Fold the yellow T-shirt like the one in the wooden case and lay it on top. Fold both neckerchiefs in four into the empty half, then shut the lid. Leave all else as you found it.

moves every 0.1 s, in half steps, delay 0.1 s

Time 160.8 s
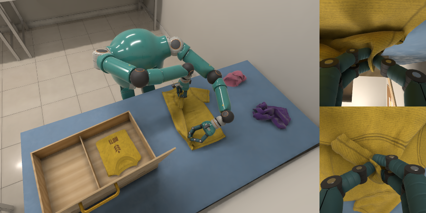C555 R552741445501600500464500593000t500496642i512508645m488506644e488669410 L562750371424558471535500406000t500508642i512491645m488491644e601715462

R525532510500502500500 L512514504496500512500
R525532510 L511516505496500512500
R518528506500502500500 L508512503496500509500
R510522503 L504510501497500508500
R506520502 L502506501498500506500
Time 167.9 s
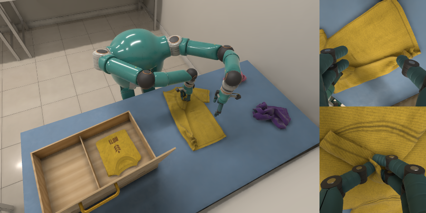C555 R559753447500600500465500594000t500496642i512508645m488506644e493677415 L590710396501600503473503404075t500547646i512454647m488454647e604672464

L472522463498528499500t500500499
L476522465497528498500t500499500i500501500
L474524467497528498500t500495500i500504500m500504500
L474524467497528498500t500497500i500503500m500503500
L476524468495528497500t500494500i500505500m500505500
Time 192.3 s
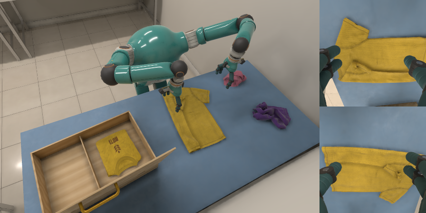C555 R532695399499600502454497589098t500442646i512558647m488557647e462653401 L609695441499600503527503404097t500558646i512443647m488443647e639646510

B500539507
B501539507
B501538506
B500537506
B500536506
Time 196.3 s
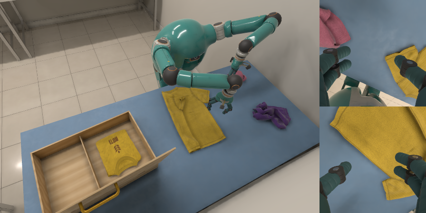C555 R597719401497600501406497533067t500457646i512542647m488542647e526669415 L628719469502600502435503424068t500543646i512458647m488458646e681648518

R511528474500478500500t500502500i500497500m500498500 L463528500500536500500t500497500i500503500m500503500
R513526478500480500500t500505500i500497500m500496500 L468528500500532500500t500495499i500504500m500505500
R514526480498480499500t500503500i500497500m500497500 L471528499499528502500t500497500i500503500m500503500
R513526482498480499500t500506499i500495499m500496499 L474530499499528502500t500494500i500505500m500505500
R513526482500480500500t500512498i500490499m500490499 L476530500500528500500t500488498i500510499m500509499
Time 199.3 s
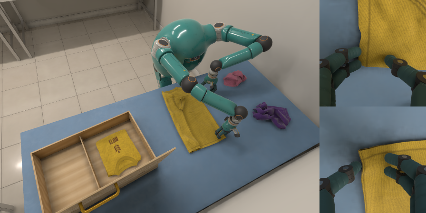C555 R612754381494600499406494465035t500474646i512526646m488525646e553691422 L601756468502600500401502516035t500527646i512475646m488475647e665667486

R500512500 L500512500
R500512500 L500510500
R498508499 L500508500
Rt500499500
hold
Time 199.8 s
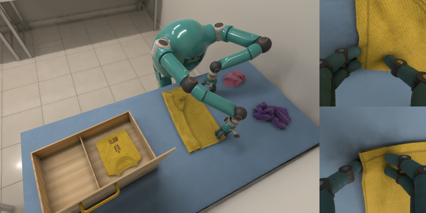C555 R613756381494600498406494465035t500474645i512526646m488525646e553691422 L601757468502600500401502516034t500526645i512475646m488474647e665668486

hold
R497506498t500501500i500499500m500499500 L500506500t500498500i500502500m500502500
R495506497t500507499i500495499m500495499 L497506500t500491498i500507498m500507498
Rt500516495i500488497m500488497 L497506500t500482494i500514496m500515496
R492506497t500519494i500486496m500486496 L497506500t500474489i500521493m500521493
R494504498t500524489i500480493m500480493 L497504500t500478489i500519493m500519493
R496500499t500518492i500483494m500483494 L497500500t500488495i500512496m500512496
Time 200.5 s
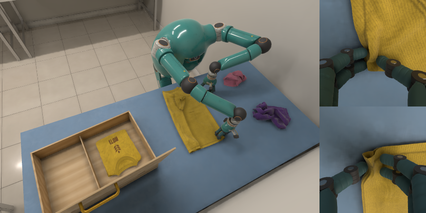C555 R611757380494600498406494465007t500490640i512514643m488513643e552692421 L600758468502600500401502516000t500506638i512490642m488490642e664668485

R496500499t500509497i500490497m500490497 L496500502t500495500i500506499m500507499
Rt500504500i500494499m500494499 L494500501t500498501i500503500m500504500
R497502498t500503501i500496500m500495500 L496500499i500504500
R495502497i500495499 L496502499t500497500m500505499
R494502498i500495499 L494502501
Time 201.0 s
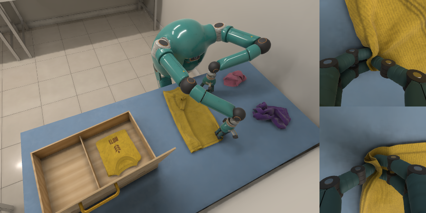C555 R610757380494600498406494465000t500495640i512509644m488508644e551692421 L599758469502600500401502516000t500506640i512492643m488491644e663668484

Rt500504499i500494499m500494498 Lt500494498i500507498m500508498
R496504499 L497504500t500490496i500510497m500511496
R496504499t500507497i500492497m500492497 L496504502t500488494i500512495m500513494
R495506497t500512495i500489496m500489496 L494504501t500484492i500515494m500516493
R495506497t500515492i500487494m500486494 L494504501t500483490i500516492m500517492
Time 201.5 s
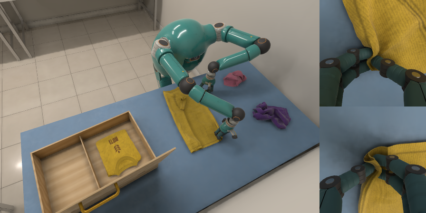C555 R609756380494600498406494465000t500495641i512508644m488507644e550691420 L598758469502600500401502516000t500505641i512492644m488492644e663668484

R494506498t500519489i500483492m500483492 L496506499t500482490i500517492m500518492
Rt500520488i500482491m500482491 L497506500t500481489i500518491m500518491
L497506500
Lm500519491
hold
hold
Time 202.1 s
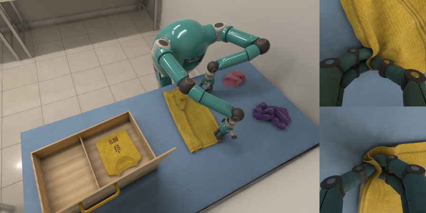C555 R609756379494600498406494465000t500496641i512507644m488507644e549691420 L597758469503600500401503516000t500505641i512492644m488492645e662668483

R497500498502500497500 L496490499
R495492497503500495500 L492474497500498500500
R495486497503500492500 L489464495500496500500
R497480500503500492500 L491462496500494500500e494472505
R497480500503500492500 L492462497500494500500e491470506
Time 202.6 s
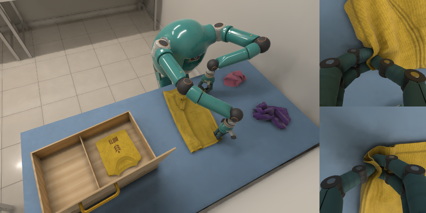C555 R608754379499600500406499465000t500496641i512507645m488507644e545690418 L595751468503600500401503513000t500505641i512492644m488492645e661664484

R498482499503500492500 L492460497500496500500
R498484499502500494500 L491462496500496500500
R497484498503500495500 L488464496500494500500
R491484496503500492500 L477466491500490500500i500518491
R485486494501500491500 L465468487500486500500
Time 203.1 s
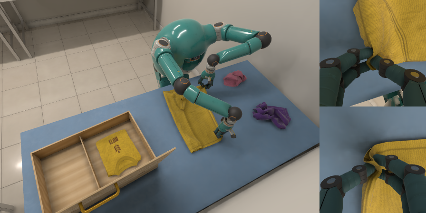C555 R607749378505600502406506465000t500496641i512507645m488507644e540688416 L592741467503600500400503507000t500505641i512492644m488492645e658658485

R483488493501500491500 L457470484502486501500t500481488
R483486493501500491500 L457472484502486501500
R483486493501500491500 L459472485500484500500
R483488493501500491500 L459470485499484502500
R483488493503500492500 L457470484499484502500e459478493
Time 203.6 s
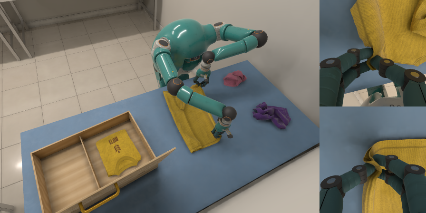C555 R603745376514599503407514465000t500496641i512507645m488507644e531687414 L580733462502600500400502493000t500505641i512493644m488492645e648654481

R483488493503500492500 L457472484500484500500
R482488494500500493500 L459470485500484500500
R482488494500500493500 L460472484500484500500
R483494493501500491500 L462488485500484500500
R483504493503500490500 L463504486500484500500
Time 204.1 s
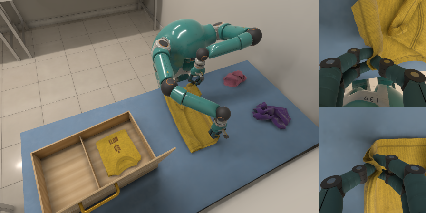C555 R598742375521598504409521465000t500496641i512507645m488507644e523687412 L569726458503600501403503478000t500505641i512493644m488492645e637650479

R485508494503498490500 L463512486500484500500
R483508493503498490500 L464514484499484502500
R485508494503500490500 L463514486499484502500
R483508493503500490500 L463512486500484500500
R485506494501498488500 L463512486500486500500
